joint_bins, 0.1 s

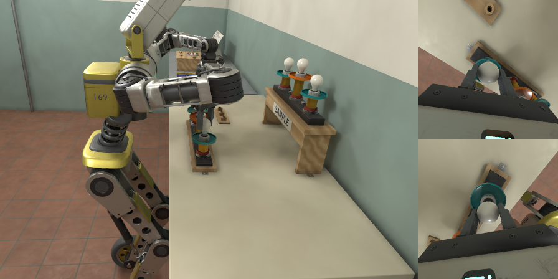R joints 107 30 -95 128 -76 84 145, 295 -67 155, 0 0 -100, -75 -66 0, 43. L joints 121 67 -107 127 -74 93 83, 334 257 182, 0 1 -100, 42 -91 -1, 43. Torso joints 377. Base. Camera 152 -1155 618, 13 89 -43, 99 -12 7

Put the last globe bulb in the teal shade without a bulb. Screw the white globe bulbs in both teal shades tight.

129 128 127 128 128 127 138 86 128 128 128 135 129 124 149 86 128 128 128 128
